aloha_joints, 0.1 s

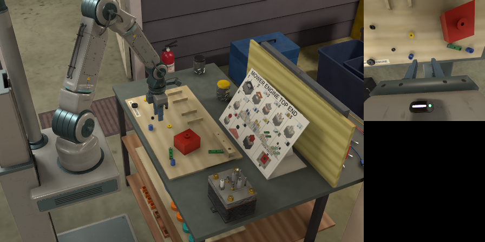R joints -41 26 -18 127 16 28 10, 413 169 840, 0 0 -100, 2 -100 0, 36. Torso joints 479. Base. Camera -26 -1170 1926, 29 73 -62, 93 -38 0
[-0.715, 0.461, -0.310, 2.222, 0.281, 0.495, 0.169, 0.33, 0.479, 0.000, 0.000, 0.000]

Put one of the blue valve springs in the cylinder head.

[-0.782, 0.544, -0.260, 2.204, 0.327, 0.427, 0.240, 0.33, 0.479, 0.000, 0.000, 0.000]
